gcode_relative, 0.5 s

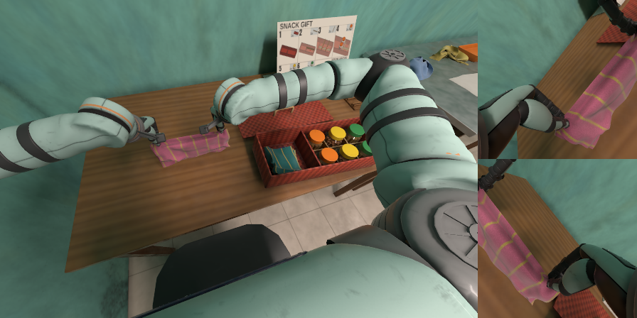R 484 -80 144, 0 0 -100, 99 12 -1, 0, tips 11 31 104, 16 41 105, 3 41 104. L 484 113 145, 0 0 -100, -99 13 0, 0, tips 13 -32 106, 14 -43 106, 3 -41 106. Base. Head -17 52. Camera 134 -22 543, 48 -18 -86, -29 -96 4

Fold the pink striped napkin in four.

T1 G91 G1 X21.7 Y0.2 Z-13.2 A0.0 B0.0 C0.0 S0.1
T2 G91 G1 X20.6 Y-0.1 Z-13.7
